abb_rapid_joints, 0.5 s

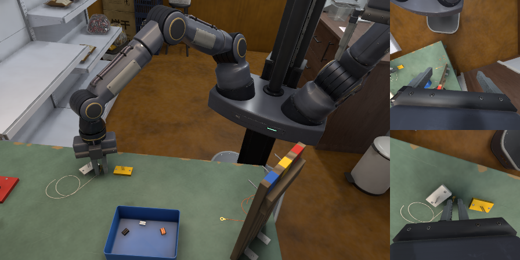R joints 8 61 -17 53 3 58 -63, 640 -347 13, 9 9 -99, -70 71 0, 13. L joints -21 10 2 69 -20 109 18, 395 205 440, 0 0 -100, 0 100 0, 110. Torso joints 493. Base. Camera 976 101 634, -69 -31 -65, -47 88 8
T_ROB_R: MoveAbsJ [8.4,60.9,-17.5,52.9,2.9,58.1,-62.9], vmax, fine, tool0;
T_ROB_R: g_MoveTo 13.1;
T_ROB_L: MoveAbsJ [-21.3,9.5,1.8,69.0,-19.7,108.6,18.0], vmax, fine, tool0;
T_ROB_L: g_MoveTo 110.0;
Set_torso [492.8];
Set_base [0.0,0.0,0.0];

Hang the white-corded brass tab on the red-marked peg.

T_ROB_R: MoveAbsJ [8.4,60.7,-17.5,52.9,2.9,58.2,-62.9], vmax, fine, tool0;
T_ROB_R: g_MoveTo 0.0;
T_ROB_L: MoveAbsJ [-21.3,9.5,1.9,68.9,-19.7,108.6,18.0], vmax, fine, tool0;
Set_base [0.0,-0.2,0.0];
